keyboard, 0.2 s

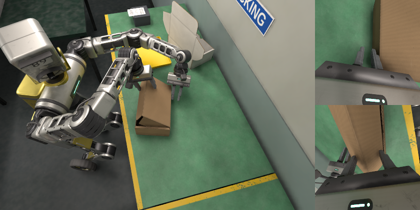R -46 725 521, 30 95 -1, -95 30 5, 66. L 98 820 524, -12 82 -56, -98 0 21, 20. Base. Camera 881, 0 86 50, 100 -1 0

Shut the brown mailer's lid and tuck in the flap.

R> d2 f1 x1
